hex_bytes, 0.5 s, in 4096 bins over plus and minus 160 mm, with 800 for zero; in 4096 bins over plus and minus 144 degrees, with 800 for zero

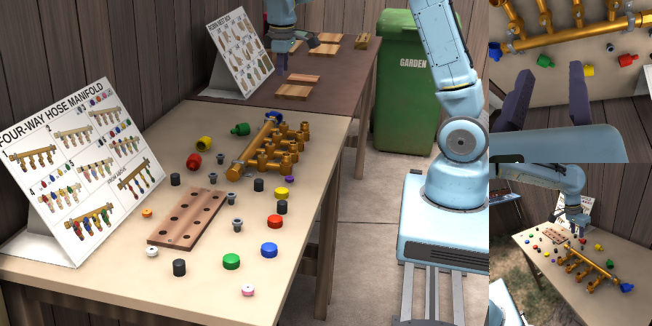R 95 407 1405, 0 100 0, -30 0 -95, 40. Camera 662, 0 44 90, 100 0 0

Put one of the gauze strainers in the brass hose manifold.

475A9BC3D80080080071D
